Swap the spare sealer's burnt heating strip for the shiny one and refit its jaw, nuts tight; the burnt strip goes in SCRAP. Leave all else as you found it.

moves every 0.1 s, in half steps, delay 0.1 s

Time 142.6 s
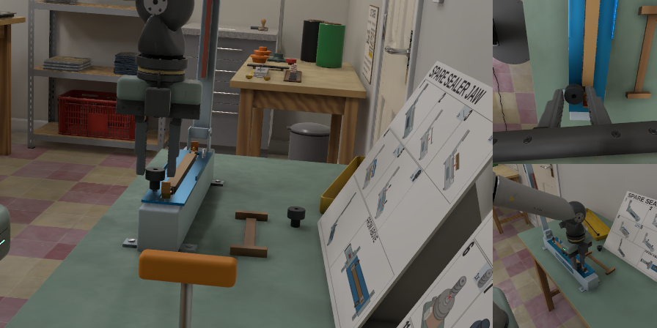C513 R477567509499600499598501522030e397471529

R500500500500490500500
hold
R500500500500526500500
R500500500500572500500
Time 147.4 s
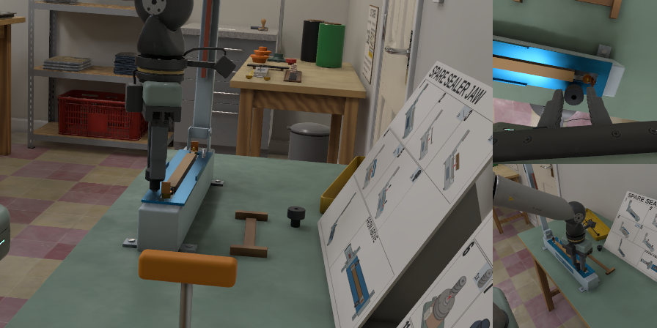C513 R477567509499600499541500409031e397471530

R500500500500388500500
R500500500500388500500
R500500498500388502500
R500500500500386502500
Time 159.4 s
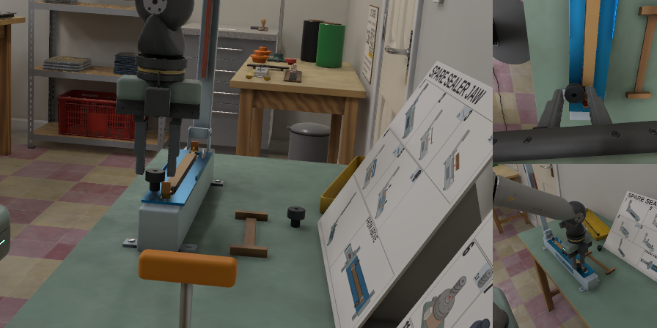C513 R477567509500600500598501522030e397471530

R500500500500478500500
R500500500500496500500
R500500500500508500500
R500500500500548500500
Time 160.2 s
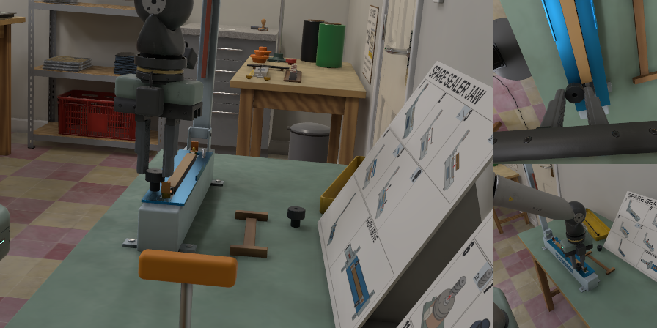C513 R476567509499600500594501465026e397471530

R502500500498612498500
R502500500498614498500
R504500499498614498500
R504500499498614498500
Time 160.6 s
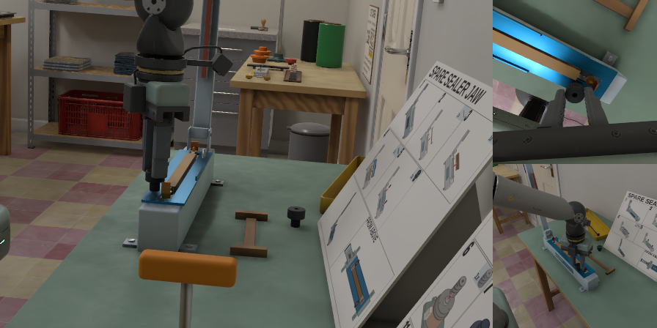C513 R476567509499600500525500403026e397471530

R504500499498614498500
R504500497498612498500
R504500497498612498500
R504500497498614498500
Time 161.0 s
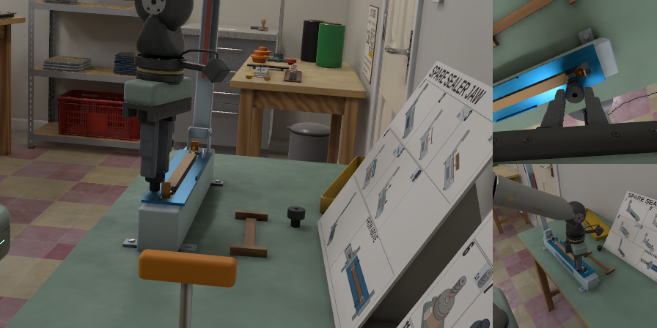C513 R476567509499600501443500418026e397471531

R504500497498614498500
R503500495496612499500
R503500495498612500500
R503500495498614500500
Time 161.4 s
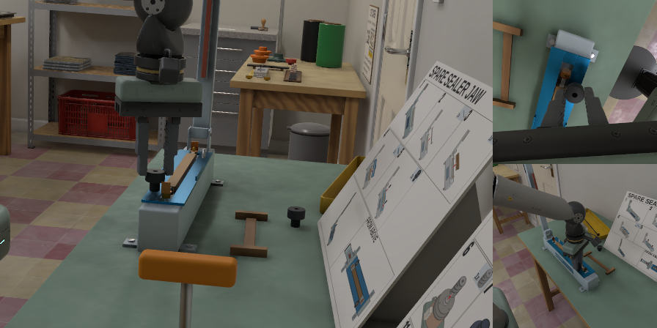C513 R476567509500600500402500478026e397471531

R501500496498614500500
R501500496498612500500
R501500496498614500500
R501500496498614500500
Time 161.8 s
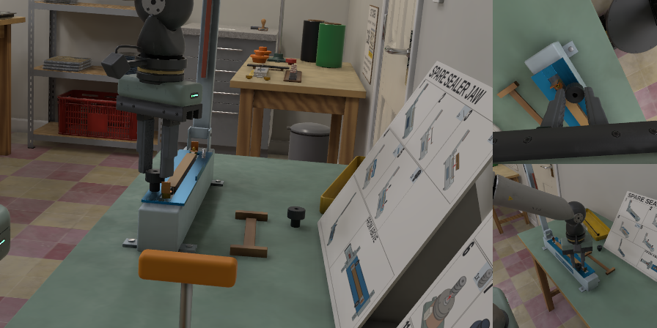C513 R477567509500600500427500568026e398471532

R499500496498606500500
R499500496498566498500
hold
R500500498498504500500
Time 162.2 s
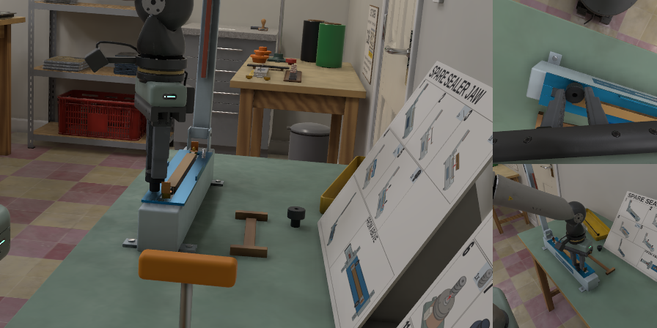C513 R477567509500600500469500595026e398471532

hold
hold
R500500498498498500510
R500500498498498500505
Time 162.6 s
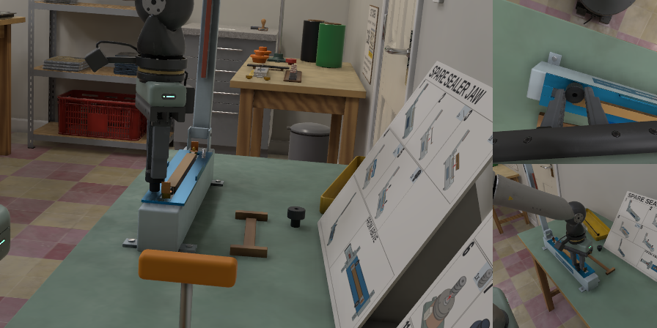C513 R477567509500600500469500595036e398471532

R500500498
R500500500500500500500
hold
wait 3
R500476500
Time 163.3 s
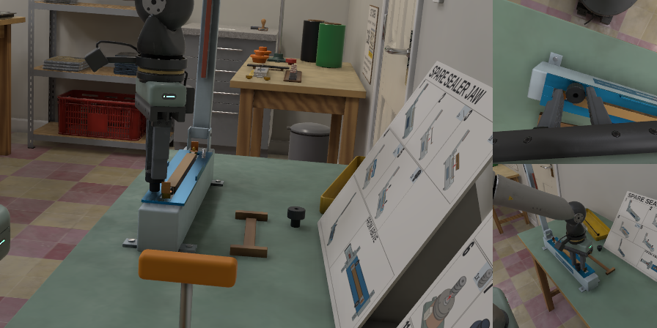C513 R477567509499600500469500595031e398471532

R502454502500496500509
R511448506500482500500
R524458510500464500500
R535478514500444500500
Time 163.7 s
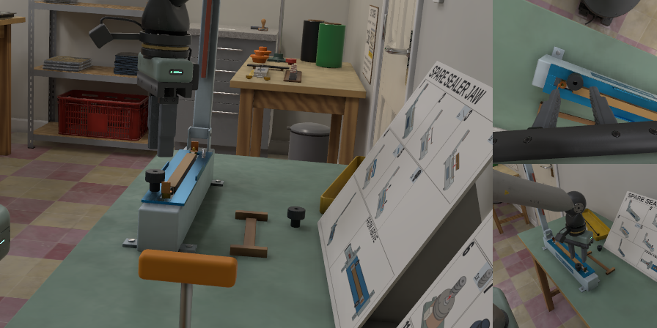C513 R479558510500600499460500592040e396470532

R544498518500428500500
R558508524500410500500e549512491
R564510526500398502500
R566512526500394502500
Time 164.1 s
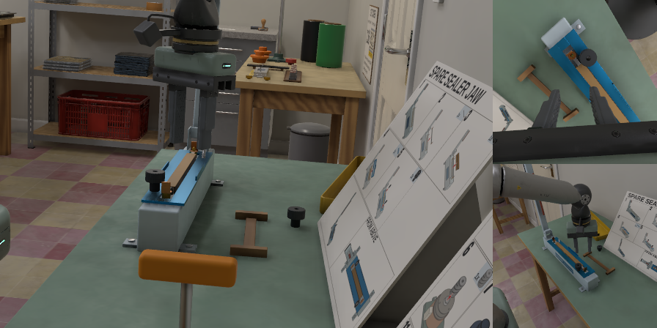C513 R489557514500600499415500553040e403472532

R567512530500392500500
R567510528502392500500
R567510528502392500500
R568512527500392500500
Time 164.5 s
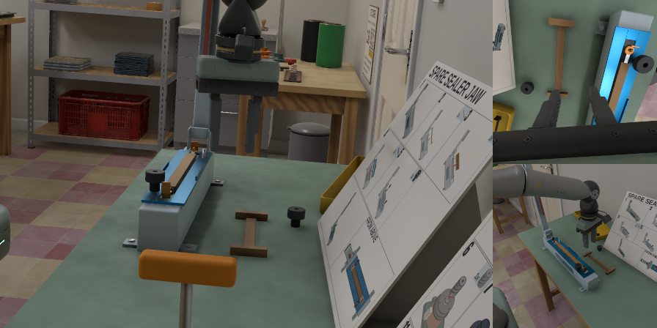C513 R506560521499600500407499464040e419478529

R567510528500392500500
R567510528500392500500
R564512526502394500500
R558514524502408500500
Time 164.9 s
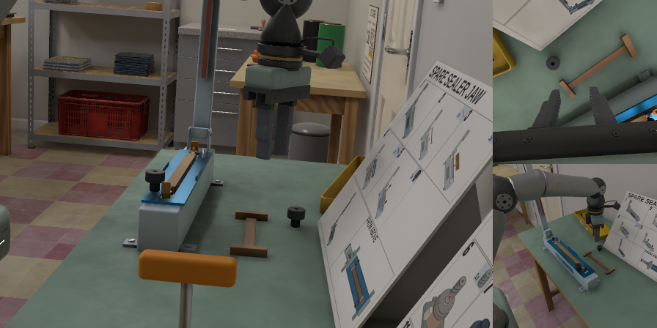C513 R519562527499600499454499411040e429483527

R546518518500426500500
R531538514500448500500
R520558508500470498500
R509558502500486498500
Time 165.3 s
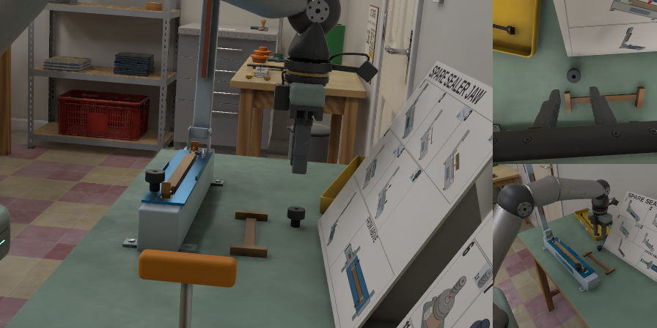C513 R528570530500600500503500400040e440492525

R500548500
R500528500
R500508500
hold
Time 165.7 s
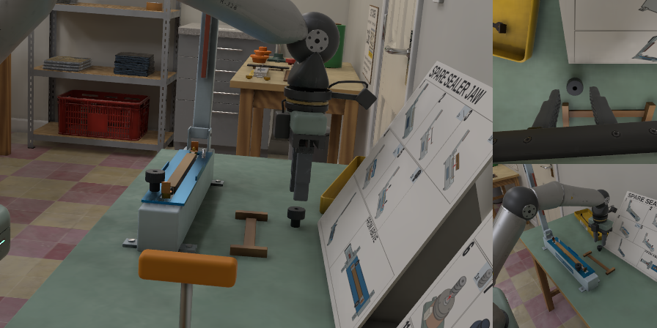C513 R528577531500600499505499400040e442493525

hold
R500516498
R498530498502500500500
R498534500
R498528500
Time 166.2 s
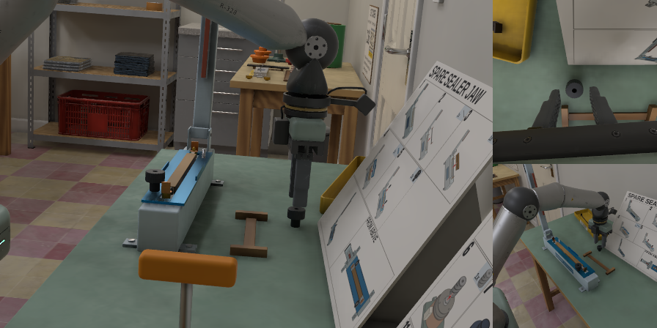C513 R528581530500600500505500400040e443494524

R500516500
R500504500
hold
R500500500500500500460
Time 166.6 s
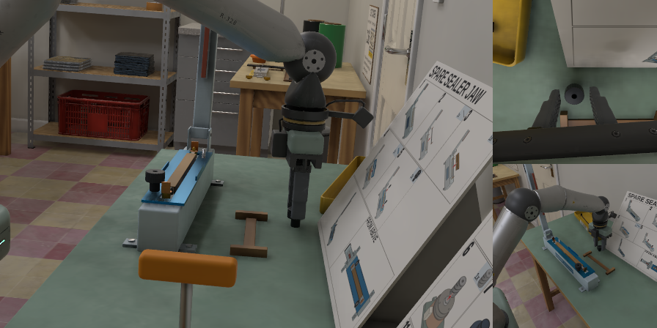C513 R528584530500600500505500400040e443494524

R500500500
hold
hold
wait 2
R498474502500496500500
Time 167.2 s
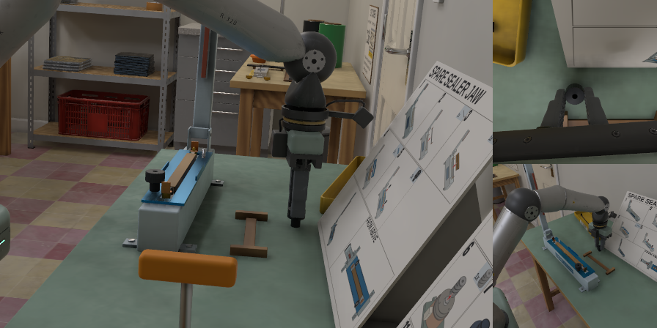C513 R528584530500600500505500400026e443494524

R497448505500490502500
R488442511500472500500
R479452518500452500500
R465460531500428500500
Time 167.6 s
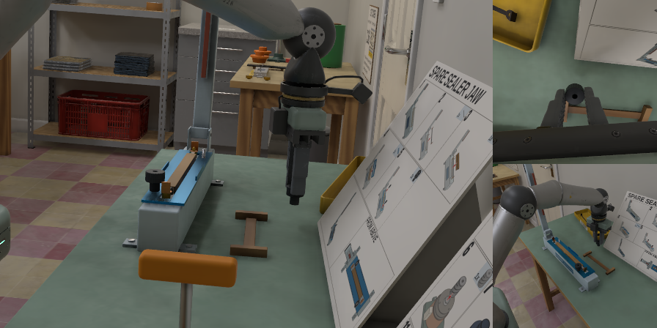C513 R525573533500600500526500404026e438490524

R459466539500410500500e466474490
R453468542500400500500
R453468544500396502500
R452468546500394502500
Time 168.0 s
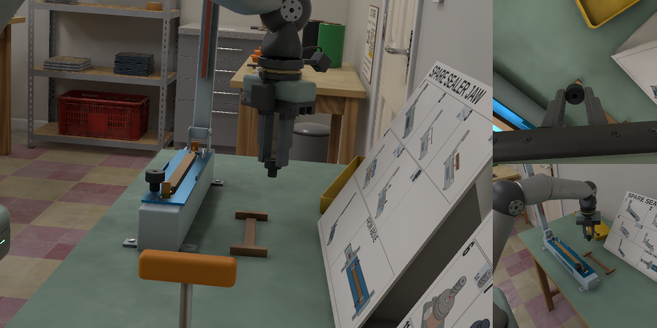C513 R516565542500600500584500446026e430485523

R451470544500392500500
R451470544500392500500
R453468544500394500500
R453468544500394502500
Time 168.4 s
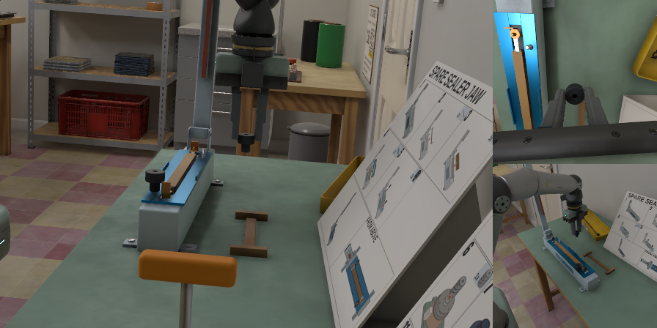C513 R505558552500600500597500525026e422480523

R453468544500394502500
R455470543502398502500
R457472539502406500500e473488495
R463486532500422500500
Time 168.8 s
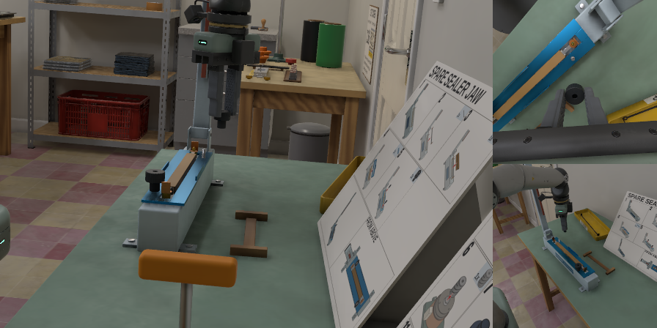C513 R495552561500600500552500585026e415476523

R474500523500440500500
R483526518500460502500
R492546510500478502500
R497550505
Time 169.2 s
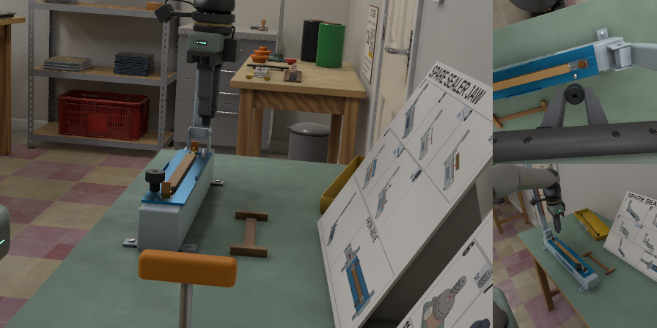C513 R491555565499600500523501597026e414476523

R498542500
R500524498500500498500
hold
R500500500
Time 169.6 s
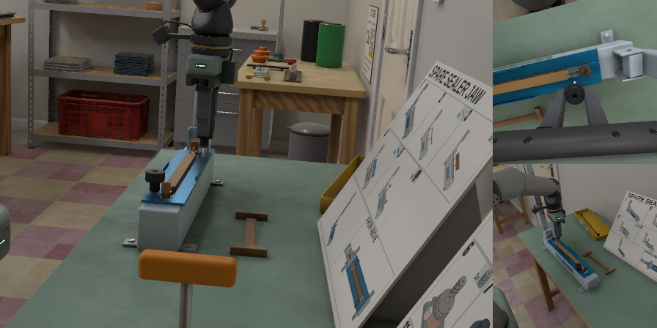C513 R491562565500600500521501598026e416477521

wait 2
R500502502
R502506502502502500500
R502510500502516500500
R500512498500530500500
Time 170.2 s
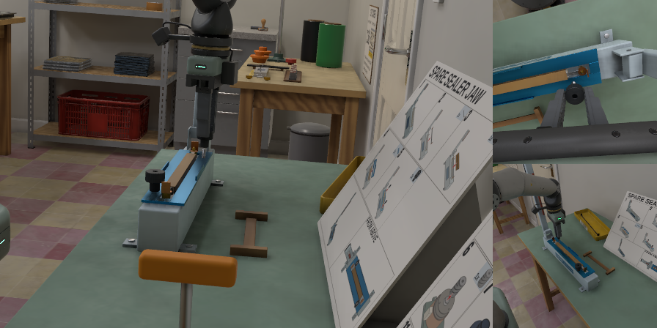C513 R491563565500600500521500598026e416477521

R500512500500536500500
R500514500500534500500
R500518502500520500500
R500510502
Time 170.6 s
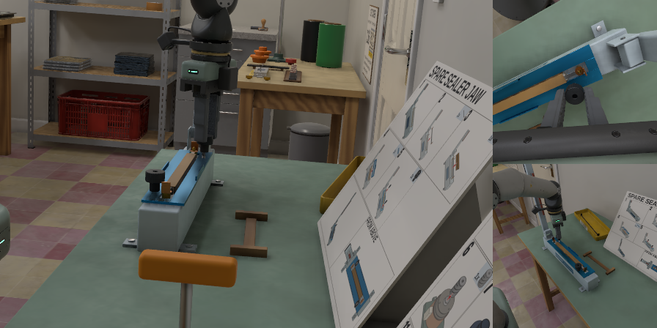C513 R491566565500600500546500589026e417477523

R500506502
hold
hold
R500504502502550500500
R500504502502598500500
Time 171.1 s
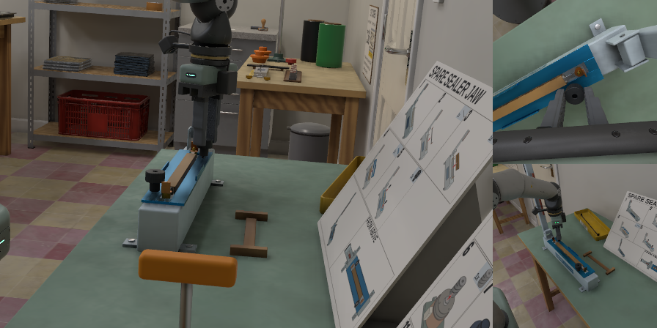C513 R491566565500600500551500586026e416477524

R501502504500614500500
R501502504500616500500
R501502504502618500500
R501502504502618500500
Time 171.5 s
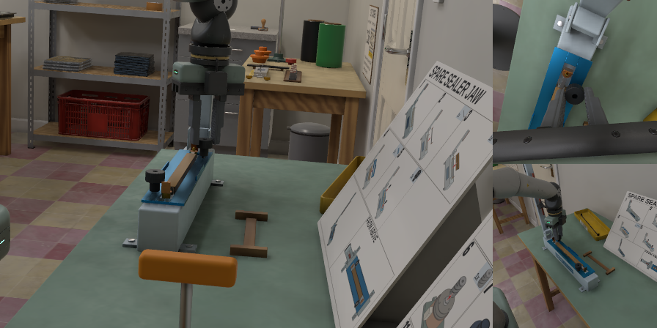C513 R491567564500600500599500517026e414476529

R501502504500618500500
R501502504500618500500
R503502504500616500500
R503502504502616500500
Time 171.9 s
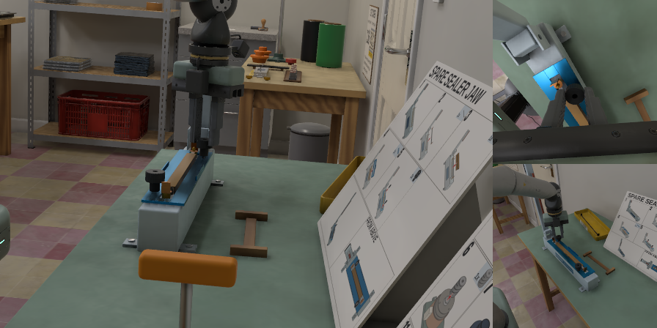C513 R490567565500600500582500443026e413475532

R503502504502618500500
R503502504500618500500
R503502504500618500500
R502502502500618498500
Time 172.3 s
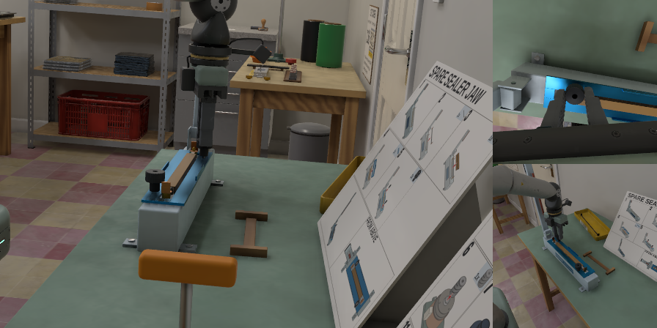C513 R490567565499600500497500400026e412475536

R502502502500616498500
R502502502500608500500
R502502502500570500500
hold
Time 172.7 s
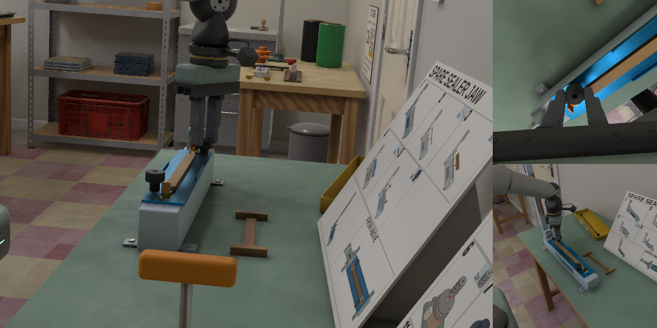C513 R490567565500600500430500429026e411474538

hold
hold
R500500500
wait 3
R500500500500500500510
R500500500500500500506
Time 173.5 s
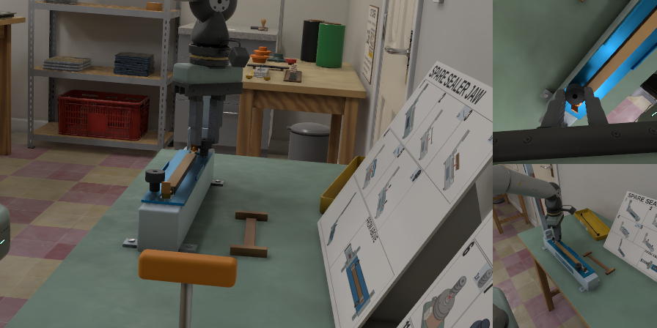C513 R490567565500600500422500437026e411474538

hold
hold
R500500500500484500500
R502502502500442500500
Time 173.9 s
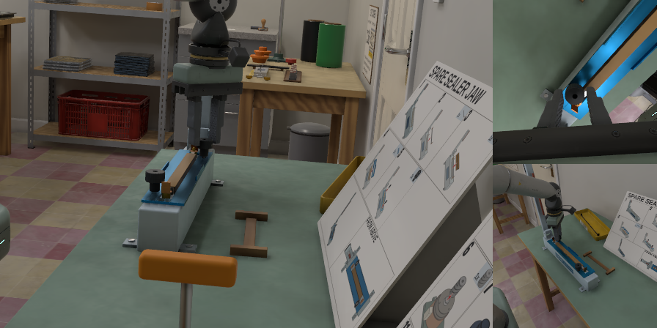C513 R490567565500600500423500436032e411474538

R502502502500408500500
R500500500500398500500
R498500500500396500500
R500500500500394500500
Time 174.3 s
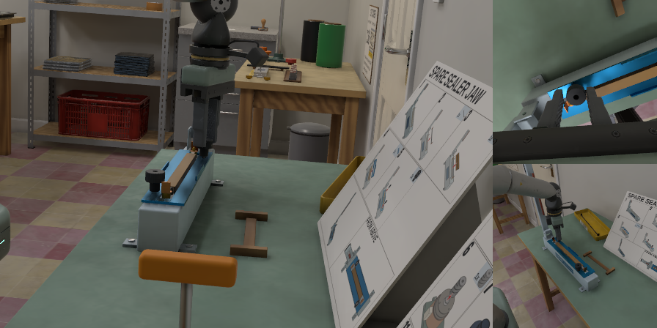C513 R491567565500600500480500402032e412475536

R500500500500394500500
R500500498500396500500
R500500498500396500500
R500500500500394500500
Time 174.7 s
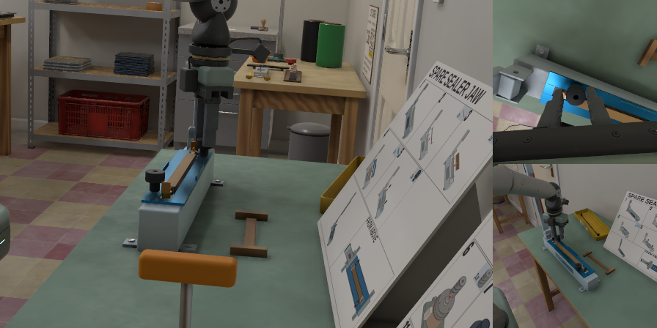C513 R491567565500600500556500417032e412475534

R500500502500394500500
R500500500500396500500
R500500500500396500500
R500500500500394500500
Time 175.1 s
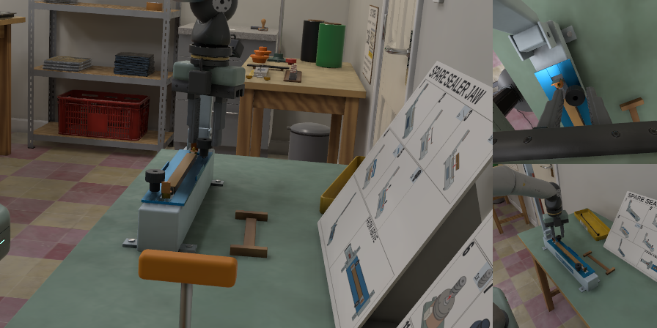C513 R491567565500600500598500483032e413475532

R500500500502394500500e506504478
R500500500502396500500
R500500500500396500500
R500500502500394500500
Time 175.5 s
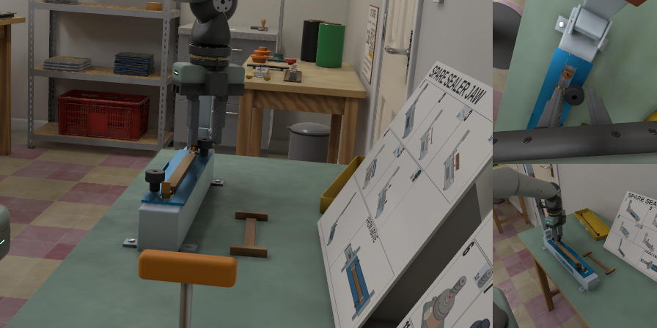C513 R491567565500600500586500550032e414476528

R502500500500410498469
R500500498500452500500
hold
R500500502
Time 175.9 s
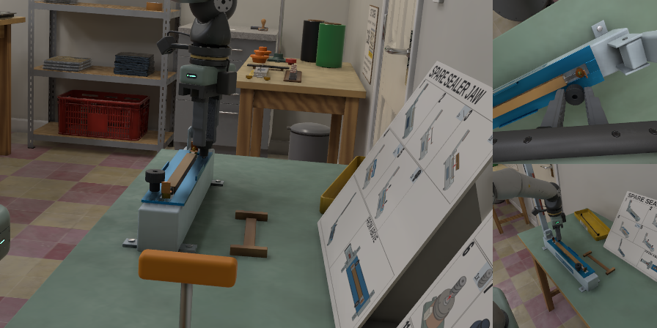C513 R491567565500600500541500591025e416477525

R500500502500518500500
R500500502500558500500
R500500502500592500500
R500500502500604500500
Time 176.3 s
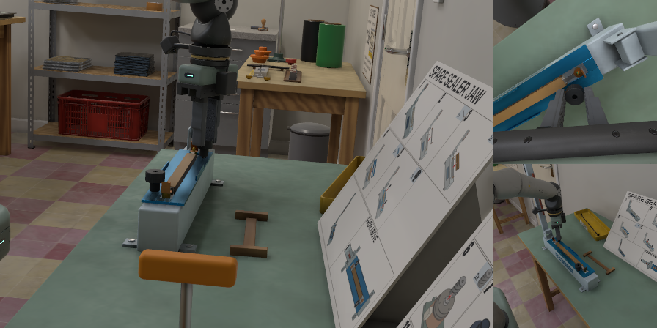C513 R491567565500600500565500576025e415476528

R500500502500606500500
R500500502500606500500
R500500502500606500500
R500500502500606500500
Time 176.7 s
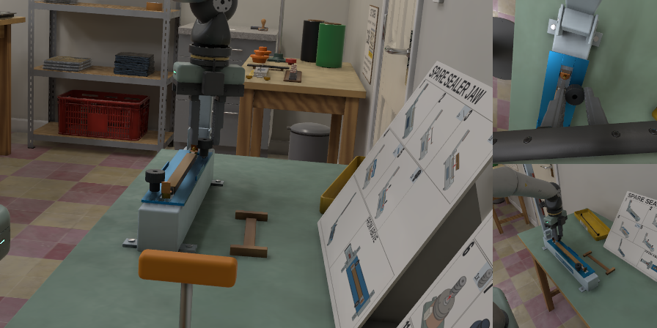C513 R491567565500600500600500506025e413475531

R500500502500606500500
R500500502500608500500
R500500502500608500500
R500500502500606500500
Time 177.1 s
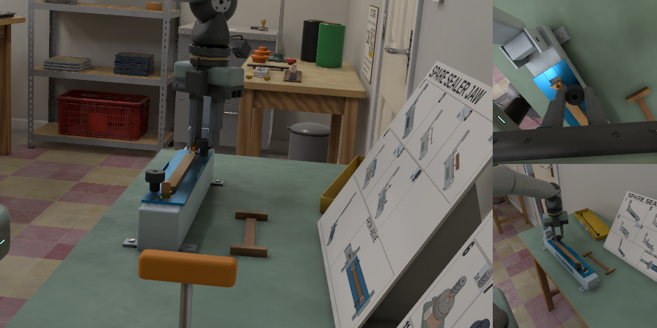C513 R491567565500600500573500432025e412475534

R500500502500606500500
R500500502500606500500
R500500502500606500500
R500500502500606500500
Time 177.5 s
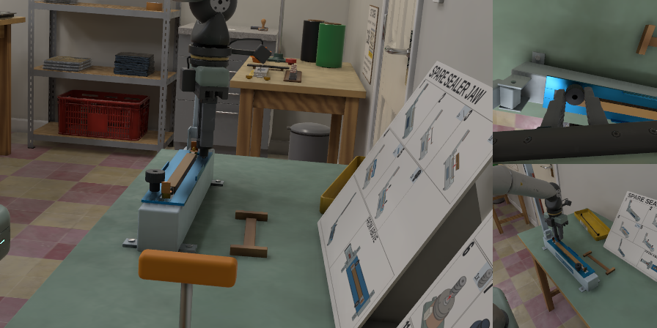C513 R491567565500600500502500400025e411474537

R500500502500604500500
R500500502500606500500
R500500502500590502500
R500500502500548502500
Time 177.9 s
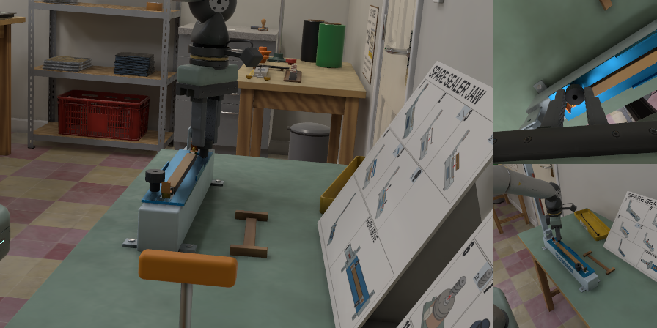C513 R491567565500600500431500428025e411474539

R500500502500514500500
hold
hold
R500500502500500500510
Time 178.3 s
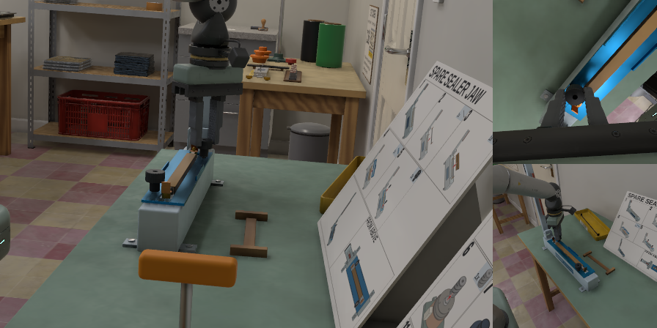C513 R491567565500600500422500437025e411474539

R500500502500500500506
hold
hold
R500500500500482500500
